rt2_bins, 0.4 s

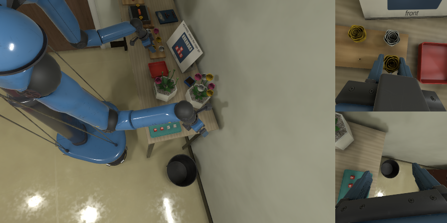R 590 -352 1033, 49 -13 -86, 29 -91 30, 94. L 549 285 859, 49 -6 -87, -12 -99 0, 35. Base. Camera 260 -533 1856, 23 32 -92, 95 -29 14

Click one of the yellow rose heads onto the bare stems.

0 128 128 128 128 128 128 0 123 87 177 128 128 128 186 128 128 128
